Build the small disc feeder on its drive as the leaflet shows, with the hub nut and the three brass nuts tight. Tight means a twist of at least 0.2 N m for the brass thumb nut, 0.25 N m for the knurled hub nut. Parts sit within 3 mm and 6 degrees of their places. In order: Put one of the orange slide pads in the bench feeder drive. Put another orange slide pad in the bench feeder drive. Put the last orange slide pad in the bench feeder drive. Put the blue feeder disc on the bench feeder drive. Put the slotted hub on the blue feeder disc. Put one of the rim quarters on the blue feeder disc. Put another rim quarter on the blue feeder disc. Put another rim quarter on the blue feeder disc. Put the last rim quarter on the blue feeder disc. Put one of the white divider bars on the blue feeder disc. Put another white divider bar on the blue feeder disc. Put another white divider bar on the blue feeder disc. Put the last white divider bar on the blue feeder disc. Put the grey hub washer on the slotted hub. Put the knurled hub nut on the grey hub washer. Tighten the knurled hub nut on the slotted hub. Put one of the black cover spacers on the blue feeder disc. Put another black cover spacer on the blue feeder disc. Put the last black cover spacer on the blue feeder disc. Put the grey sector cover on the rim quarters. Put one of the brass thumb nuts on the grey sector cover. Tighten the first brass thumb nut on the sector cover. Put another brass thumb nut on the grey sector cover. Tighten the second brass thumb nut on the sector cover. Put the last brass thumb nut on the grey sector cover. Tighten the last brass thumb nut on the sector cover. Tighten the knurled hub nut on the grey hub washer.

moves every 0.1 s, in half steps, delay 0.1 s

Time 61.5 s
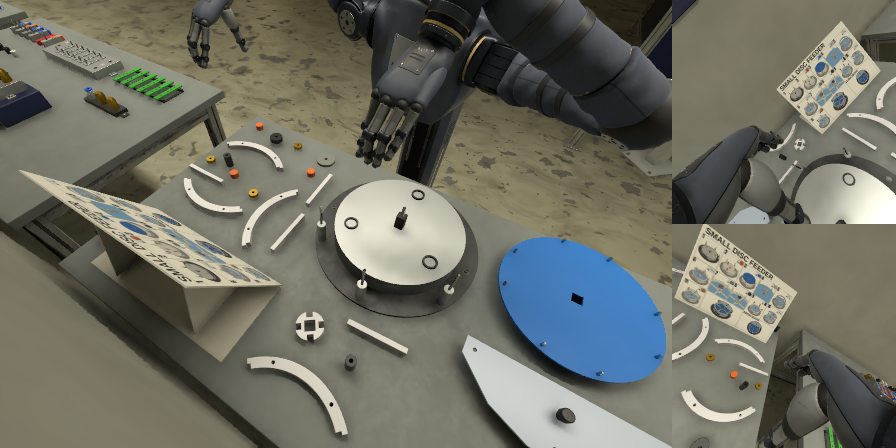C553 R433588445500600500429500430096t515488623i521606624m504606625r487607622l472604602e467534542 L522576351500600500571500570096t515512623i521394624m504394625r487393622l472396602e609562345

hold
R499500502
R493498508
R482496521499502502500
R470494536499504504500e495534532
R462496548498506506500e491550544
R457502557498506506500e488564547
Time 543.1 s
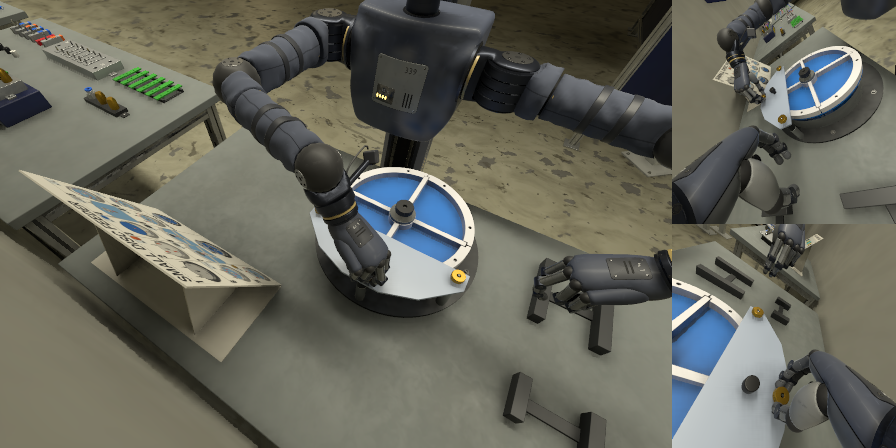C553 R516628320500600500551500414017t514531624i524562625m507564626r490540558l479540553e451579401 L595619303500600501596500473036t515479624i524428626m506428626r490460566l479461559e658584358

R501500503500580500500t503519494i499492497m499489495e508496494
R501500503499584502500t503518494r500501499l500501499e520520484
R501500503499594502500
R501500503499602502500t503518494i498491497r500502499l500501499
R501500503501606503500t503520494i498490497m500488495e577480461
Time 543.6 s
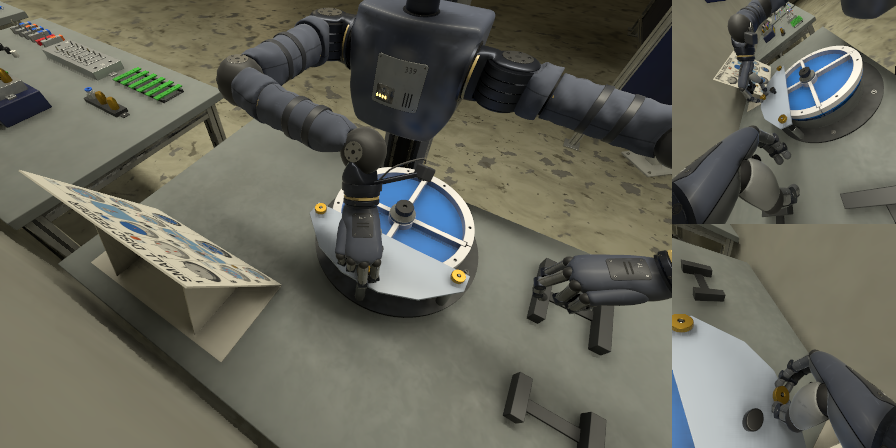C553 R516628320501600500469500405017t515531624i524563625m506564625r490542556l478541551e458579396 L595618303500600500596500473036t515479624i524428626m506428626r490460566l479461559e657584358

R502500501502606501500t501511497i499494498m500493497r500501500
R502500501501606503500t500501500i500499500m500499500r500499500
R501498503501584503500t500499500i500501500m500501500
R501500503501542503500t500498500i500503500m500502500r500499500
R501500503502492501500t500496500i500503500m500503500e497492501
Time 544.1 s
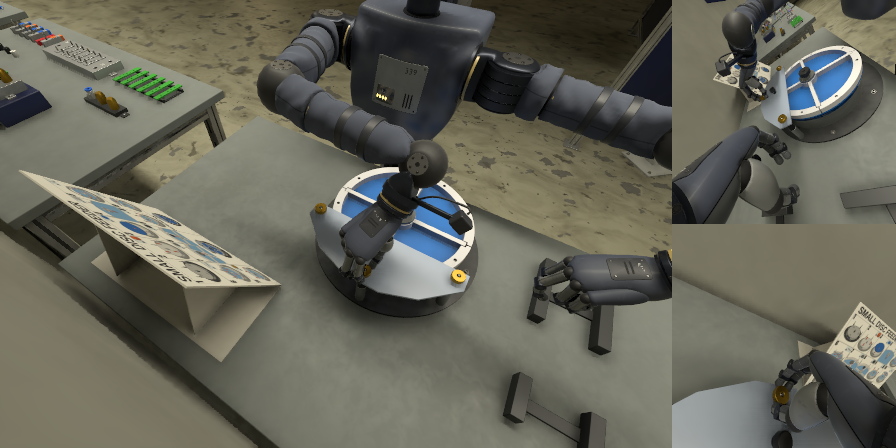C553 R516628319500600499417500444022t514529624i525565625m506567626r490541556l478542551e477578389 L595618303500600500596500473036t515479624i524428626m506428626r490460566l479461559e657584358

R499500504502444501500t500493500i500507500m500506500r500499502l500499501e450490516
R497500503500412500500t500493500i499507500m500506499r500498503l501497503
R497500503500400500500i499504500r500499506l501498505
R497500501500396500500t501498500m500501500r500500504e416510541
R497500501500396500500l500500502
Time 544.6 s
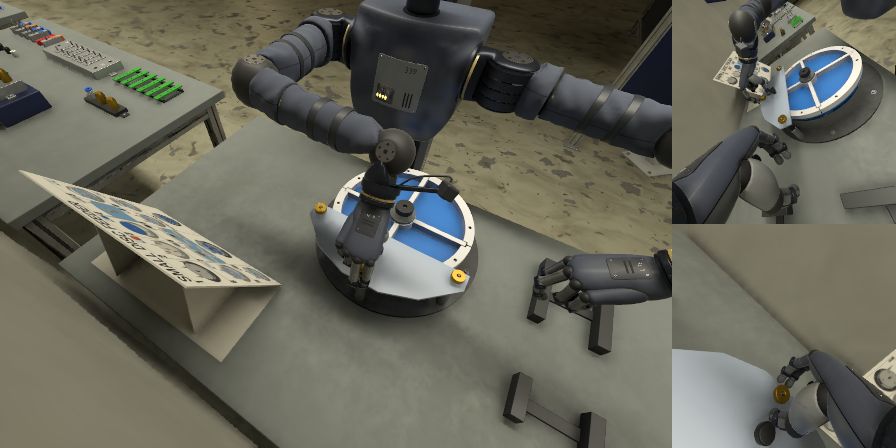C553 R516629320500600500478500403036t515521624i524572625m506573625r490540562l479539556e459578396 L595618303500600500596500473036t515479624i524428626m506428626r490460566l479461559e658584358

R498498499501400498500m500499500r500500502l500500502e447520530
R496498499501408498500r500500502e465516522
R496498499499414497500r500500502l500500502
R496498499499416497500r500500502l500500502
R497500497501416498500r500500502e511530491
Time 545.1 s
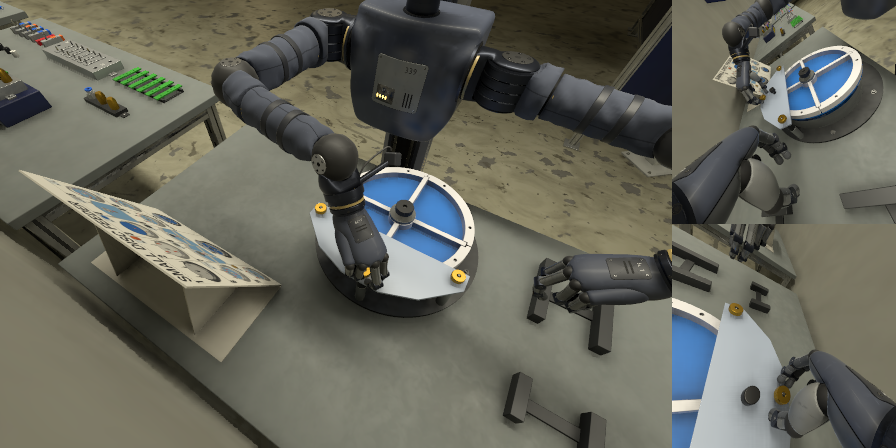C553 R516628320500600500559500419036t515521624i524572625m506573625r490540565l478539558e450585401 L595618303500600500596500473036t515479624i524428626m506428626r490460566l479461559e658584358

R499500497500414500500
R501500498498410499500
R500500500500410500500t500506500i500495500m500494500e566508464
R500500500500418500500t500512500i500489500m500488500e575480460
R501498498500428500500t500504500i500497500m500497500e585470462
